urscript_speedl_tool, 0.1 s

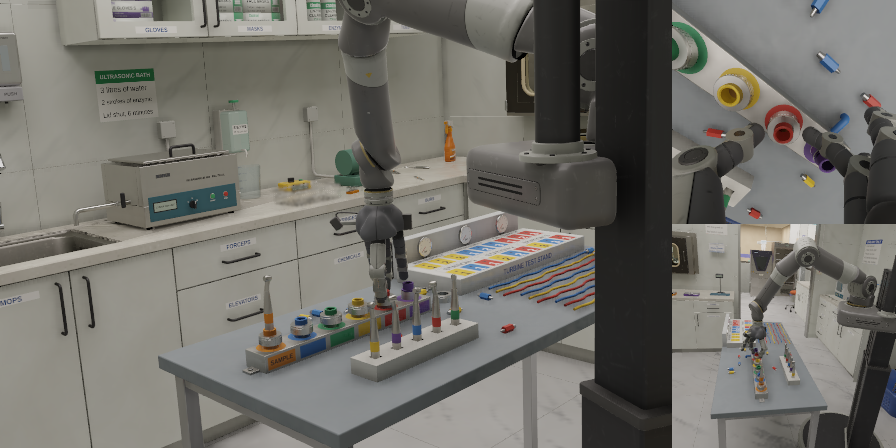R 71 441 1550, 0 100 0, 19 0 98, 44, tips 0 -35 176, 30 99 175, 0 32 178, -30 104 173. Base. Camera 1338, -1 19 98, 100 6 0

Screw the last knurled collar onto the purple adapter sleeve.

speedl(in_tool([-0.028, 0.038, -0.054, 0.00, 0.01, -0.34]), a=5)
rq_move(133)
set_thumb([0.000, 0.000, 0.000])
set_index([0.000, 0.019, -0.015])
set_middle([0.000, 0.000, 0.000])
set_ring([0.000, 0.010, -0.006])
set_base([0.000, 0.000, 0.00])
